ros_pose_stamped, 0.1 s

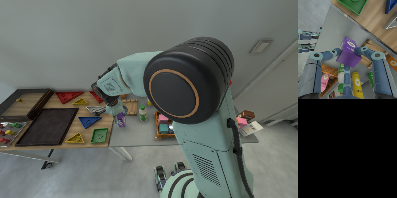R 364 336 953, 1 0 -100, 100 -7 1, 41, tips 0 -28 146, 26 14 146, -25 13 146. Base. Camera 50 200 1490, 62 -9 -78, -14 -99 0
pose: {position: {x: 0.3644, y: 0.3364, z: 0.9533}, orientation: {x: 0.731, y: 0.683, z: 0.001, w: 0.004}}
gripper: {position: 0.0408}
thumb: {thumb_x: 0.0000, thumb_y: -0.0275, thumb_z: 0.1458}
index: {index_x: 0.0260, index_y: 0.0142, index_z: 0.1459}
middle: {middle_x: -0.0247, middle_y: 0.0133, middle_z: 0.1459}
base: {forward: 0.0000, left: 0.0000, turn_left: 0.000}

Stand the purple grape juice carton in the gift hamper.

pose: {position: {x: 0.3462, y: 0.2925, z: 0.9773}, orientation: {x: 0.655, y: 0.755, z: 0.002, w: 0.004}}
gripper: {position: 0.0259}
thumb: {thumb_x: 0.0000, thumb_y: -0.0164, thumb_z: 0.1417}
index: {index_x: 0.0102, index_y: 0.0065, index_z: 0.1398}
middle: {middle_x: -0.0087, middle_y: 0.0055, middle_z: 0.1396}
base: {forward: -0.0002, left: -0.0001, turn_left: 0.000}
